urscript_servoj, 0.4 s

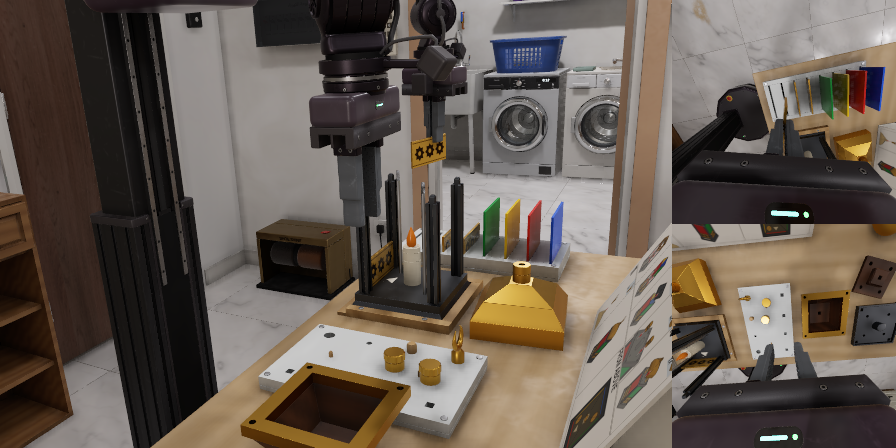R joints 88 48 -112 91 -67 -2 -47, 492 -264 207, 0 0 -100, 0 -100 0, 28. L joints 90 56 -118 113 -64 -11 37, 392 246 199, 0 0 -100, 96 -29 0, 3. Torso joints 945. Base. Camera 758 -798 376, -47 83 -29, 88 47 -6
servoj([1.5350, 0.8317, -1.9466, 1.5895, -1.1647, -0.0360, -0.8122]) # right
rq_move(191) # right
servoj([1.5647, 0.9799, -2.0540, 1.9712, -1.1140, -0.1909, 0.6526]) # left
rq_move(249) # left
set_torso([0.945])
set_base([0.000, 0.000, 0.0000])

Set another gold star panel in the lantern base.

servoj([1.5335, 0.8312, -1.9472, 1.5884, -1.1628, -0.0367, -0.8129]) # right
servoj([1.6479, 0.9103, -2.0407, 2.0009, -1.1766, -0.1270, 0.4539]) # left
rq_move(255) # left
set_base([0.000, 0.000, -0.0001])
